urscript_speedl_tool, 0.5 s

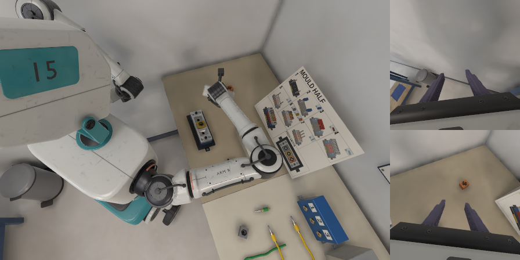R 131 791 552, 16 84 52, 95 1 -30, 61. L -370 714 509, -61 69 39, 68 20 70, 67. Base. Camera 1780, 1 91 42, 100 -1 0

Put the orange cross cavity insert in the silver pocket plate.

speedl(in_tool([0.095, 0.037, 0.079, 0.39, 0.07, -0.57]), a=5) # right
rq_move(133) # right
speedl(in_tool([0.000, 0.000, 0.000, 0.00, 0.00, 0.00]), a=5) # left
rq_move(122) # left
set_base([0.000, 0.000, 0.000])
